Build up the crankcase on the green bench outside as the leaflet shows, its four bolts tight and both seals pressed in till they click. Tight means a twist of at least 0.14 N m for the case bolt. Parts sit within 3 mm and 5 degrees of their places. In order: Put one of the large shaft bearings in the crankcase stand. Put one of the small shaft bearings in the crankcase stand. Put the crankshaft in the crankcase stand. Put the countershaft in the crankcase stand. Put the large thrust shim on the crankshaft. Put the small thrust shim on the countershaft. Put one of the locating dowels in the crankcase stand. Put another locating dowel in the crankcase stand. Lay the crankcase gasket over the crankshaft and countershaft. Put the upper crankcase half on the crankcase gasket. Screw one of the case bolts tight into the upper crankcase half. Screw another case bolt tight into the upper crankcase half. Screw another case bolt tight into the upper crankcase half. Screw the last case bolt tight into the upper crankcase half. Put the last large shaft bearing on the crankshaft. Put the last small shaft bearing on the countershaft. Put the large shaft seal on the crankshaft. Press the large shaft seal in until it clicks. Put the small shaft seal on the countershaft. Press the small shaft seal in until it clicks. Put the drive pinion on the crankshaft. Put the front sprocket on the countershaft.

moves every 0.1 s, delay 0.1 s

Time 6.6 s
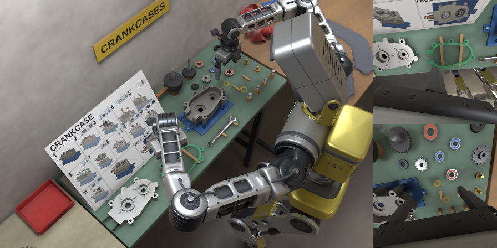C556 R541798521500600500562500579110e609735542 L487789412500600500586500551000e501725342

R511529530500503500500
R509523525500502500460e510506501
R507516517500501500460e507503501
R504509510501501500460e503502500
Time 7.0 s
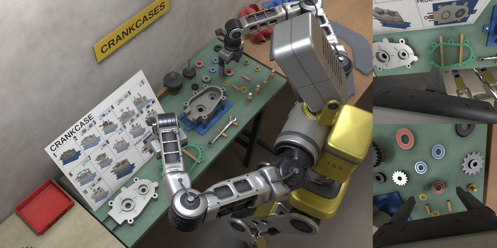C556 R546809533500600499565501576086e615739543 L487789412500600500586500551000e501725342

R501504504501501500481e501500500
R500501501
hold
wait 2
R500504500
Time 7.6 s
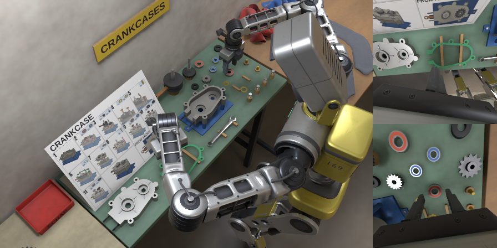C556 R546811535500600500565500576052e616740543 L487789412500600500586500551000e501725342

R500508499
R500513499
R500515500
R500513500
